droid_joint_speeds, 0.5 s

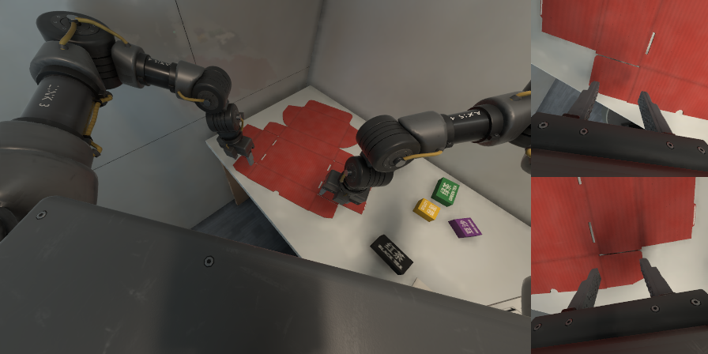R joints 95 20 -112 131 -72 -19 33, 404 -141 63, 15 5 -99, -24 -97 -9, 60. L joints 96 32 -113 115 -62 -9 -23, 483 191 61, 11 -12 -99, -24 -97 9, 60. Torso joints 697. Base. Camera 117 17 597, 50 12 -86, 23 -97 0

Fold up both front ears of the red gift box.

[-0.21, -0.15, -0.10, -0.17, 0.03, -0.19, 0.08, 0.45, -0.18, -0.07, -0.05, -0.18, 0.12, -0.10, -0.23, 0.45, 0.019, 0.000, 0.000, 0.000]
